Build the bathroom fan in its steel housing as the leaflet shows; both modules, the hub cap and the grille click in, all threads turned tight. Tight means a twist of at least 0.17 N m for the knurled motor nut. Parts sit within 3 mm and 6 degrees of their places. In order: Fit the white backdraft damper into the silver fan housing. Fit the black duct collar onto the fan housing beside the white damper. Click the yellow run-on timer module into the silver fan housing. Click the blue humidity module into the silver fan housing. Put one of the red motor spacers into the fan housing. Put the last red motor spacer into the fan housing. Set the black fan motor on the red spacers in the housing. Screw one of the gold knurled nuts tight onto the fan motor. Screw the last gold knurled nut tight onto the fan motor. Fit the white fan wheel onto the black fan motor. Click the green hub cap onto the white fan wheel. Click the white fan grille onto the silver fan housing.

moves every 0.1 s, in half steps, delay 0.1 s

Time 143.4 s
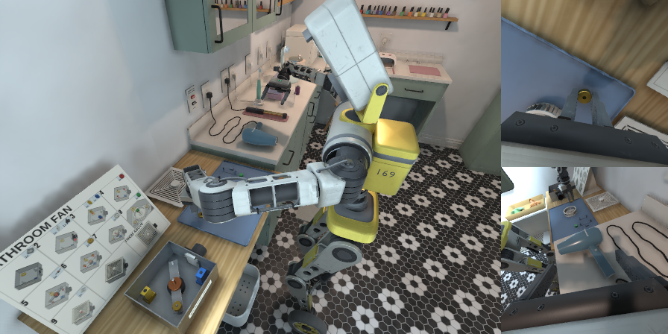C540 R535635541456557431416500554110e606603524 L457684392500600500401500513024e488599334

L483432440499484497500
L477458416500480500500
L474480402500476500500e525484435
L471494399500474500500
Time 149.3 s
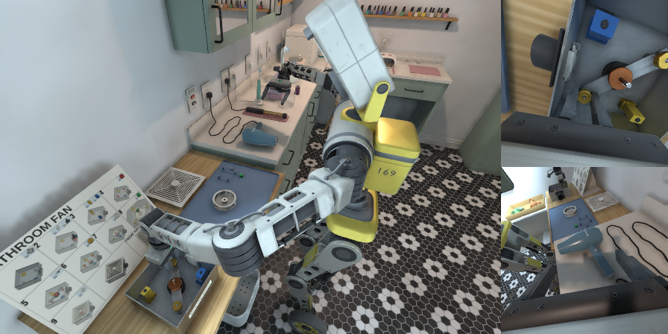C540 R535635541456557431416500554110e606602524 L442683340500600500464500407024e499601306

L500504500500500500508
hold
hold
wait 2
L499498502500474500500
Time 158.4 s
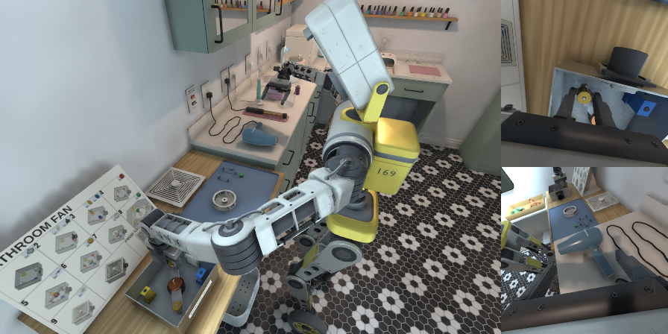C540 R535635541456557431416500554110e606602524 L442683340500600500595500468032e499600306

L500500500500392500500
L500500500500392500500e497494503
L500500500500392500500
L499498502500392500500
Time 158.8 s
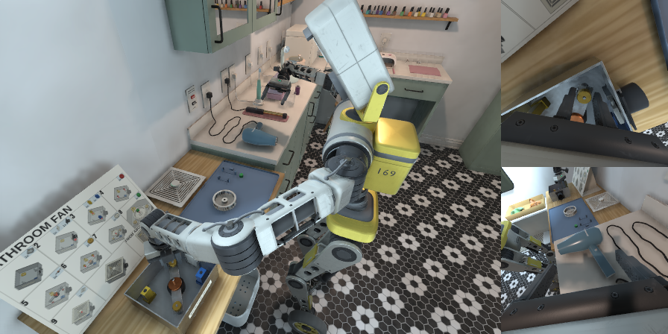C540 R535635541456557431416500554110e606602524 L442684340500600500583500556032e498600307

L500500500500392500500
L501500498500392500500
L501500498500392500500
L500500500500392500500e497494503
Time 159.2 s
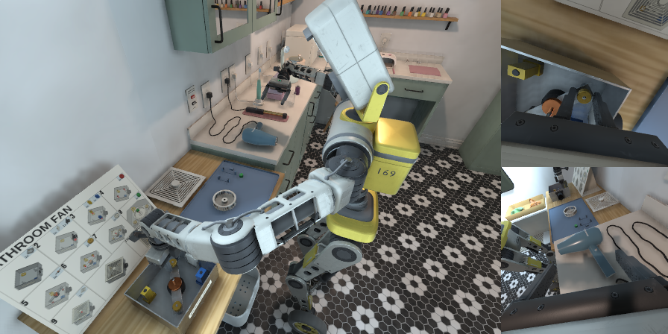C540 R535635541456557431416500554110e606602524 L442683340500600500525500597032e499600306

L500500500500392500500
L497498501500392500500
L500500500500392500500
L500500500500392500500
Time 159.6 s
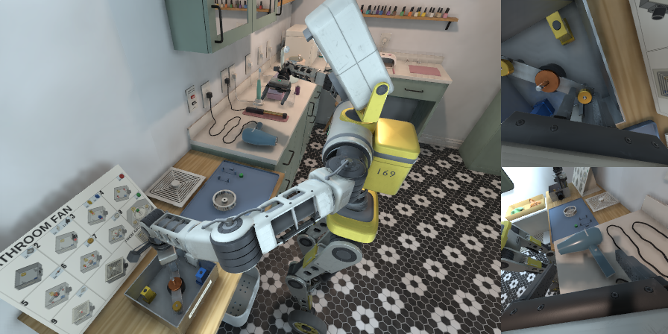C540 R535635541456557431416500554110e606602524 L442683340500600500437500578032e498599307

L500500500500392500500e499492502
L500500500500392500500
L500500500500392500500
L500500500501392498500
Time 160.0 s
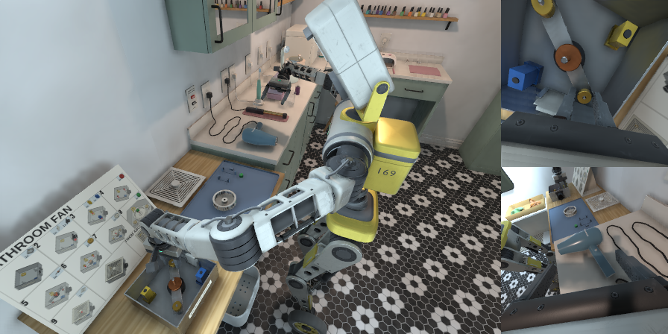C540 R535634541456557431416500554110e606602524 L442683340500600500400500507032e498598307

L500500500501392498500
L500500500500400500500
L500500500500438500500
L500500500500478500500
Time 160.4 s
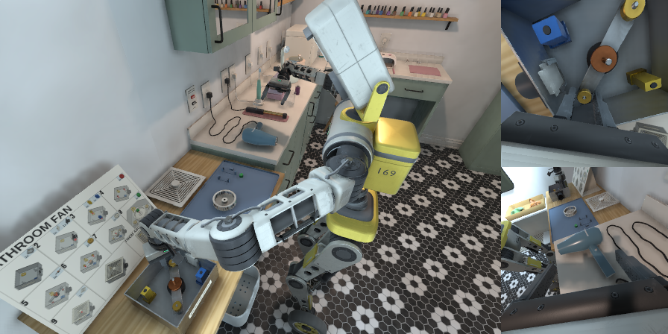C540 R535635541456557431416500554110e606602524 L442683340500600500419500441032e498598307

hold
L500500500500502500493
hold
L500500500500500500493
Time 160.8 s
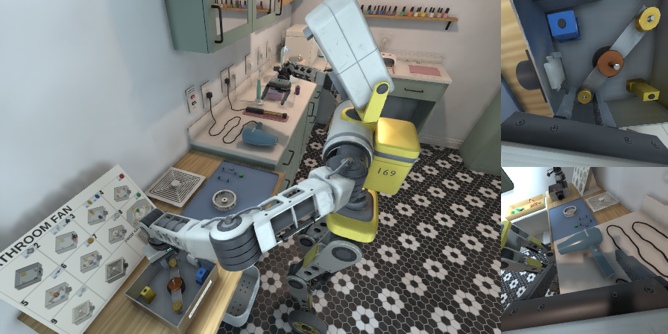C540 R535635541456557431416500554110e606602524 L442683340500600500425500434025e498598307

hold
hold
hold
L501500498500546500493e500494500
L501500498500592500504
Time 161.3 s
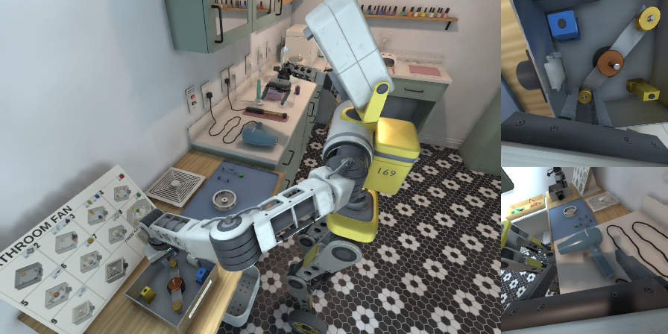C540 R535635541456557431416500554110e606602524 L442683341500600500425500434023e498598307

L500500500500608500500
L500500500500608500500
L500500500500608500500
L501500498499608502500
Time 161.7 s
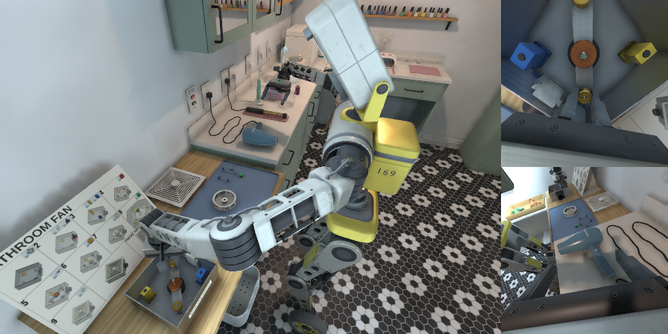C540 R535635541456557431416500554110e606602524 L442683341500600500400500503023e498598307

L501500498501608503500
L500500500502608501500e497498501
L500500500500610500500
L500500500499610502500
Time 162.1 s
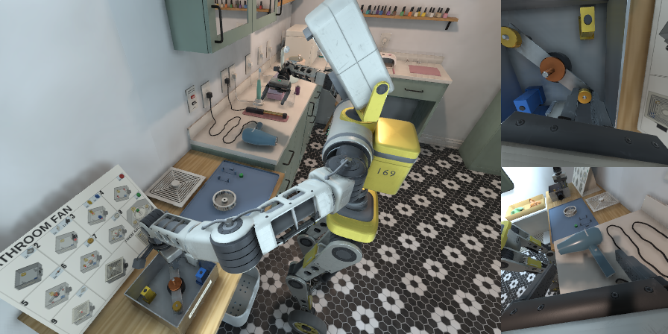C540 R535635541456557431416500554110e606603524 L442683341500600501443500582023e498599307

L500500500499608502500
L500500500500608500500
L500500500500608500500
L500500500500608500500
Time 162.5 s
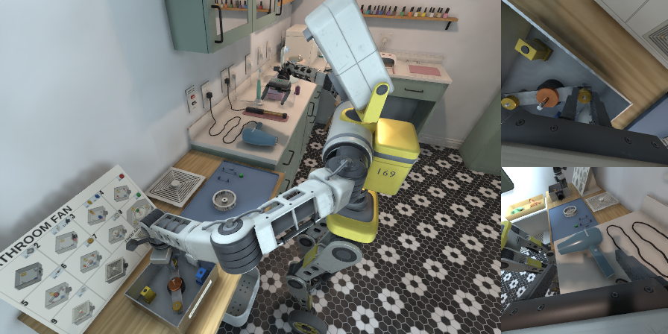C540 R535634541456557431416500554110e606602524 L442683340500600500511500599023e499600306

L500500500500610500500e499494502
L500500500500610500500
L500500500500608500500
L500500500500608500500
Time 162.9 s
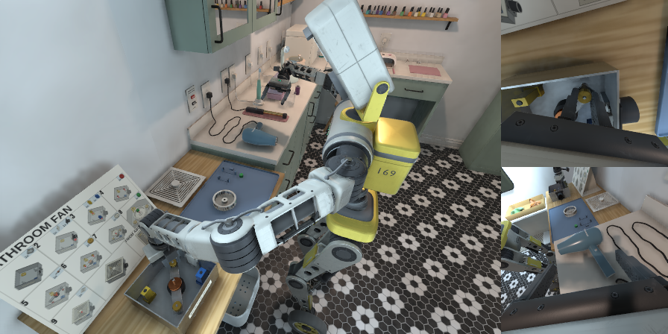C540 R535635541456557431416500554110e606602524 L442683340500600500587500550023e498600307

L500500500502608501500
L500500500502608501500
L500500500500610500500
L500500500500610500500
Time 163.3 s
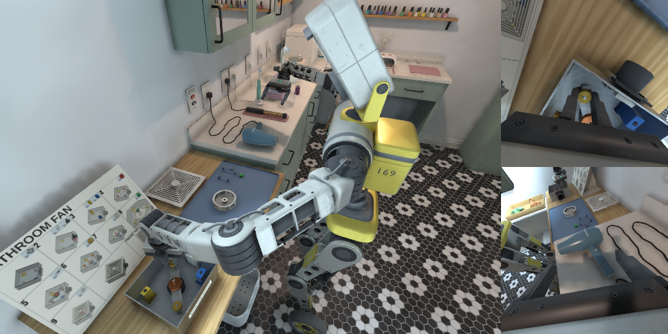C540 R535635541456557431416500554110e606602524 L442683340500600501596500470023e499601306

L500500500499608502500e497496501
L500500500499608502500
L500500500500608500500
L500500500500608500500
